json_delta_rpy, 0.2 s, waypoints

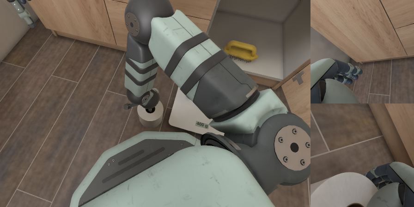R 399 -164 72, -17 1 -99, 85 -50 -15, 50, tips 13 8 105, 17 71 105, 3 71 105, -10 71 102. L 524 52 523, -8 -16 -98, -100 3 8, 81, tips 13 10 103, 18 -89 104, 3 -89 105, -11 -90 102. Camera 106 -29 764, 37 -20 -91, -47 -88 0

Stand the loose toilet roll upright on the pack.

{"right": {"position": {"x": 0.1, "y": 0.1, "z": 0.4}, "rotation": {"roll": 0.0, "pitch": -0.1, "yaw": 0.0}, "thumb": {"thumb_x": -0.1, "thumb_y": 0.0, "thumb_z": 0.0}, "index": {"index_x": 0.0, "index_y": -0.2, "index_z": 0.0}, "middle": {"middle_x": -0.5, "middle_y": 0.2, "middle_z": 0.0}, "ring": {"ring_x": 0.0, "ring_y": 0.5, "ring_z": -0.1}}, "left": {"position": {"x": 0.0, "y": -0.2, "z": 0.2}}}
